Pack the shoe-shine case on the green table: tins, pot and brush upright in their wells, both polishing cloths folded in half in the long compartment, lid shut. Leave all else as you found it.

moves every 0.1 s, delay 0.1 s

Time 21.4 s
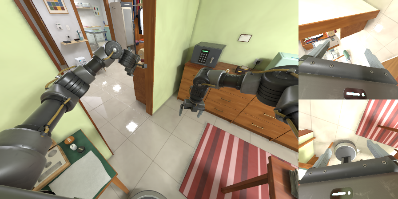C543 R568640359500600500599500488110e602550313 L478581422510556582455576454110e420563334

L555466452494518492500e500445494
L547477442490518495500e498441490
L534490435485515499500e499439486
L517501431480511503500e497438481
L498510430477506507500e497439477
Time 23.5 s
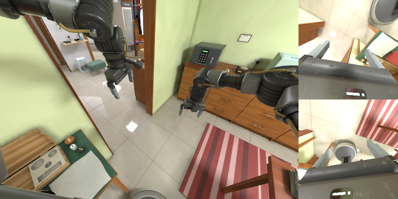C543 R568641359500600500599500488110e602550313 L471577347502598519458518411110e415496306

B500500516
L499500500 B500500524
B500500531
R498499500 L497500499 B500500539
R498500500 B500500546
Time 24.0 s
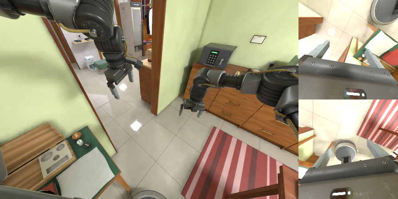C543 R568641359500600500599500488110e603550312 L471577347501598519458518411110e417496307

B500500552
R499500500 B500500558
B500500565
R499499500 L499499499 B500500570
B500500573
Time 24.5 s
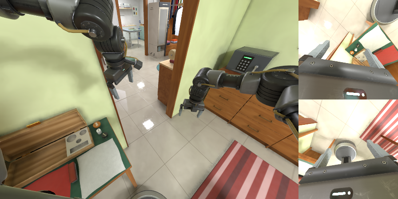C543 R567641359500600500599500488110e604550310 L471577347501598519458518411110e417496308

B500500576
L499500499 B500500579
R500500500 B500500584
B500500585
B500500585
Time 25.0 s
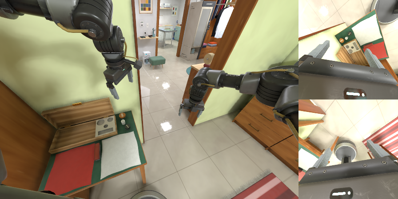C543 R567641359500600500599500488110e604550310 L470577347501598519458518411110e417496309

B500500584
B500500584
B500500584
B500500581
B500500578
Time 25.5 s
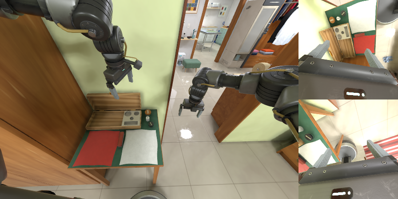C543 R567641359500600500599500488110e604550310 L470577347502598519458518411110e417496308

B500500575
B500500571
B500500566
R501499499 B500500558
L501499500500500501500 B500500552
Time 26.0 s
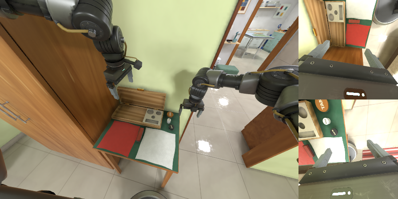C543 R567641359500600500599500488110e603550311 L471577347502598519458518411110e417496308

R502500499 L502499500 B500500546
B500500540
B500500533
B500500524
R501500499 L501500499 B500500517
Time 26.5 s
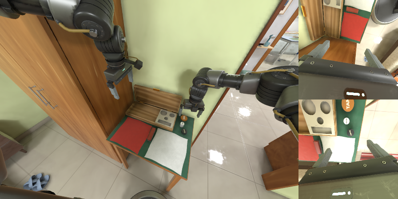C543 R568641359500600500599500488110e602550312 L471577347501598519458517411110e417496307

R502500499 L502500500 B500500509
hold
L502500500
hold
hold
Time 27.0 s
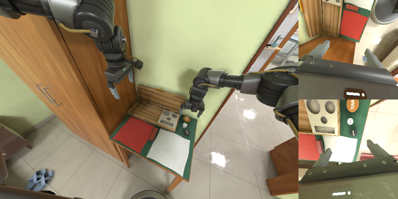C543 R568641359500600500599500488110e601550313 L471577347501598519458517411110e416496306

hold
hold
R499500500500499500500
R497499500500495500500
R492498500500490500500
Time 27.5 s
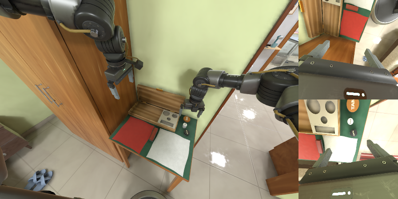C543 R568641359500600500599500489110e602550313 L471577347501598519458517411110e416496306

R487497500500485501500
R483496501500480501500
R479495501500475501500
R475494500500470501500e485498505
R472494499500465501500
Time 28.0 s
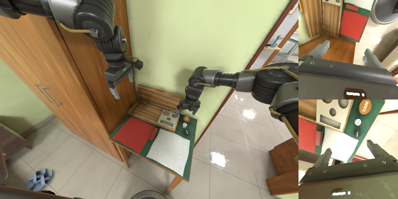C543 R560639359499600500598501521110e597548315 L471577347501598519458517411110e416496306

R469493498500462501500
R467493498500459501500
R464492496500456502500e478496505
R463493495500453502500e476497505
R462492494500451502500e475496504
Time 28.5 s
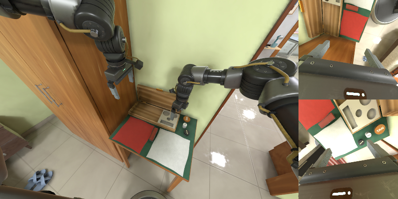C543 R544636358497600498562503578110e587546317 L471577347501598519458517411110e416496306

R463493492500451502500e472495504
R463493491500451502500e473495503
R463493490501451503500e474494502
R464494489501453503500e475494501
R467495488500455502500e476495500
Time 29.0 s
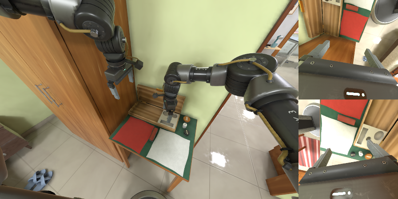C543 R526632354496600496484503599110e574543319 L471577347501598519458517411110e416496306

R470495488500458502500e476495500
R472496488500461502500e479495499
R475496489500464502500e481497499
R478497490500469502500e484498499
R481497491500474502500e486498499
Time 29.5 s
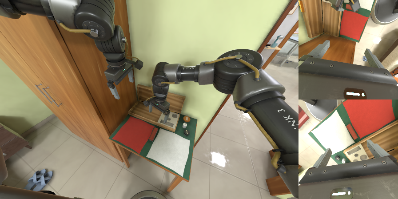C543 R512630348496600493425502566110e563541318 L471577347501598519458517411110e416496306

R486498493500479502500e489498499
R489499494500483501500e492499499
R494499496500489501500
hold
R499500499
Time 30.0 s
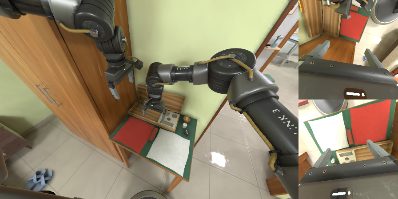C543 R506630345496600492409500541110e558541318 L471577347501598519458517411110e416496306

R500500500500500500500
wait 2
R500502500 L500501500
R500506500e500507500 L500506500e500507500
R500514499e500514500 L500514500e500514500
R500521500e500521500 L500522500e500521500
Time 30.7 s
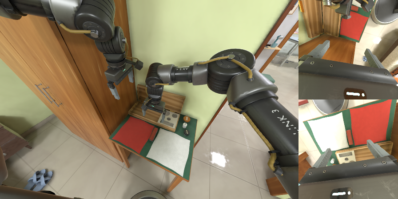C543 R506630345496600492409500541110e558540318 L471578347501598519458517411110e416495307

R500526500e500525501 L500526500e500524502
R500527500e500526501 L500527500e500525502
R500525500e500524500 L500524500e500524501
R500524500e500523500 L500523500e500523500
R500521500e500522500 L501521499e500522500
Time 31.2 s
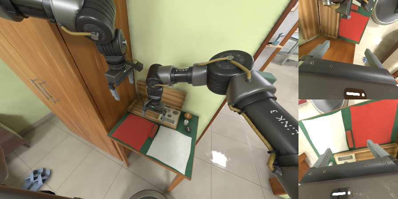C543 R506631345496600492409500541110e558541318 L471579347501598519458517411110e416496307

R500521499e500522500 L500522499e500522500
R500521500e500521500 L500521500e500522500
R500523500e500522500 L500522500e500522500
R500522500e500522500 L500522500e500522500
R500521500e500522500 L500522500e500522500
